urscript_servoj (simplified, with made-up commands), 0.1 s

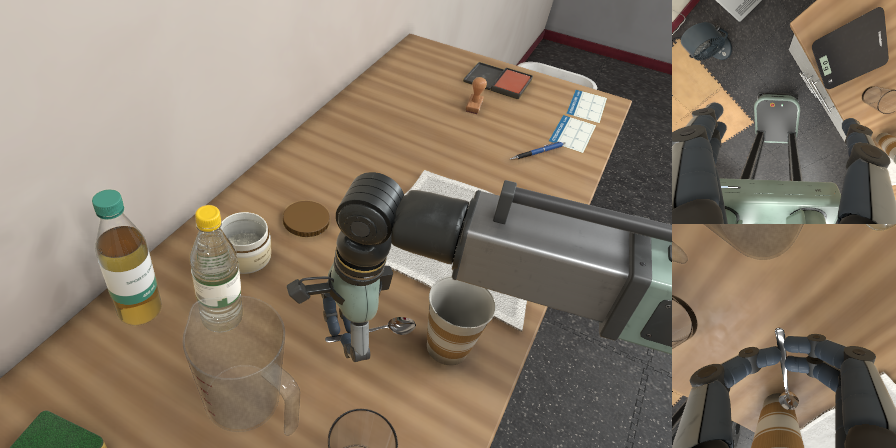R joints 42 88 127 0 -85 51, 465 -550 63, 4 -5 -100, -6 -100 4, 2, tips 0 -11 129, 12 8 130, -12 8 130. L joints -24 114 172 0 -114 114, 541 -53 325, 0 0 -100, 0 -100 0, 126, tips 0 75 145, 12 -74 147, -12 -74 147. Torso joints 715. Camera 669 -139 712, -29 -66 -69, -93 36 5
right: servoj([0.7368, 1.5398, 0.127, -0.0070, -1.4756, 0.8977])
right: rq_move(251)
right: set_thumb([0.000, -0.011, 0.129])
right: set_index([0.012, 0.008, 0.130])
right: set_middle([-0.012, 0.008, 0.130])
left: servoj([-0.4248, 1.9974, 0.172, -0.0010, -1.9975, 1.9952])
left: rq_move(0)
left: set_thumb([0.000, 0.075, 0.145])
left: set_index([0.012, -0.074, 0.147])
left: set_middle([-0.012, -0.074, 0.147])
set_torso([0.715])

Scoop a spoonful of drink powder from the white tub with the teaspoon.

right: servoj([0.8084, 1.6088, 0.128, 0.0880, -1.4289, 0.9033])
right: rq_move(255)
right: set_thumb([0.000, -0.008, 0.128])
right: set_index([0.012, 0.006, 0.130])
right: set_middle([-0.012, 0.007, 0.129])
